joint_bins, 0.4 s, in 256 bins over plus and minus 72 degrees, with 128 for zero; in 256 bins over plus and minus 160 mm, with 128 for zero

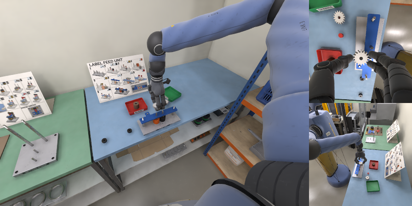R joints 115 42 -119 123 -71 9 -20, 645 -212 142, 2 0 -100, -99 -13 -2, 40, tips 0 -32 176, 15 31 178, -15 30 178. Torso joints 705. Base. Camera 134 -32 674, 68 -22 -70, -32 -95 0

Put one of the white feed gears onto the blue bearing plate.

127 128 128 135 129 125 135 43 128 128 128 128 128 128 128 128 128 128 128 128 128
